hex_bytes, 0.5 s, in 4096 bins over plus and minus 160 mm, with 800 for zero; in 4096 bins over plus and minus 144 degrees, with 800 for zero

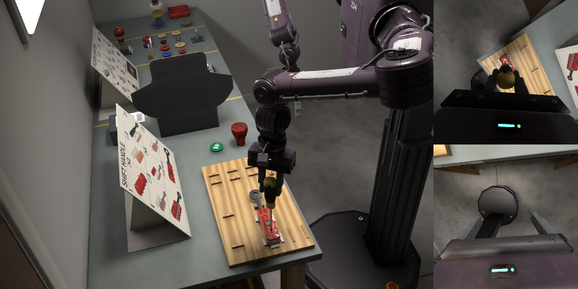R 192 918 1353, 2 98 -17, -25 17 95, 110. L 59 781 787, -6 99 -13, -91 0 41, 33. Base. Camera 1851, -6 62 78, 99 10 0

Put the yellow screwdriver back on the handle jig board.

8007FF80080080080000088D7E66EE7FC70C785FFF800800800
